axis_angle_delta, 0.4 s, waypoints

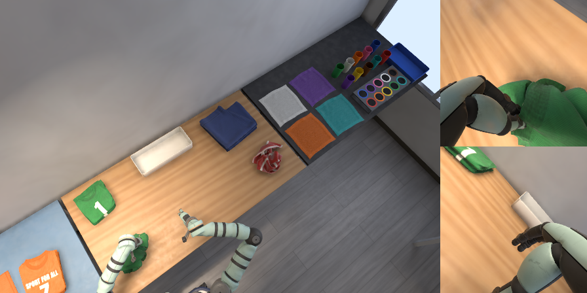R 541 -279 961, 0 0 -100, 100 1 0, 75, tips 13 -5 104, 18 83 105, 3 83 105. L 589 22 890, 0 52 -86, -14 85 51, 0, tips 11 -34 105, 18 -39 105, 2 -42 106. Base. Camera 248 -182 2662, 29 -27 -92, -59 -80 5

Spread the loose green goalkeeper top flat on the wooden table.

right position: 0.0 0.0 0.0; rotation: -0.98 -0.16 -0.12 0.1; gripper: 7.5; index: 0.0 0.1 0.1; middle: 0.0 0.0 0.0
left position: 0.0 0.1 4.3; rotation: -0.60 -0.36 0.71 12.6; thumb: 0.7 -3.7 -2.2; index: -0.4 2.2 -1.4; middle: 0.3 1.4 -0.8
base: 0.0 0.0 0.0
